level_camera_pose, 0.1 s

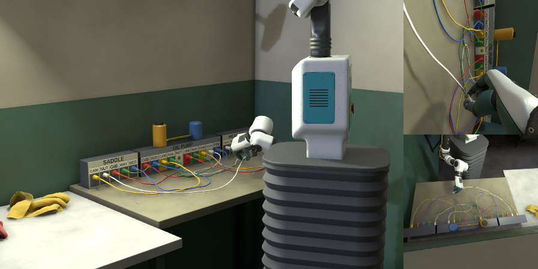R 166 546 2214, 24 73 64, -94 0 35, 2, tips 15 34 124, 16 59 126, 7 44 66, -10 41 59, -22 41 53. Base. Camera 1442, 0 20 98, 100 1 0
R542637803524573564406500535002t500500500i500500500m500500500r500500500l500500500 B500500500

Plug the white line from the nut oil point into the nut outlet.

R534635806513573567402500519000t501510497i502490497m500500499l501500501
